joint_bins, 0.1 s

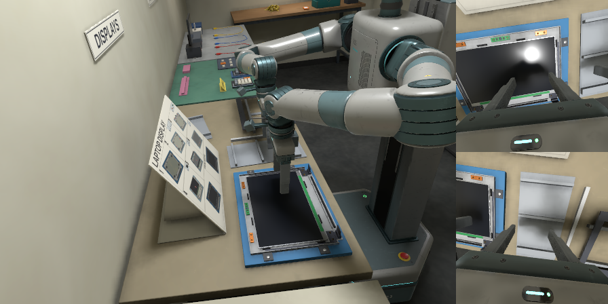R joints 80 8 -80 109 82 -96 99, 479 89 66, 1 9 -100, 1 -100 -9, 90. L joints 113 62 -119 126 -84 73 -120, 479 316 64, 0 -8 -100, 0 -100 8, 90. Torso joints 632. Base. Camera 620 1050 660, 1 -84 -55, -99 6 -11

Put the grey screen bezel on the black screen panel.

127 140 130 137 130 128 126 180 127 116 129 130 127 124 142 179 128 128 128 128
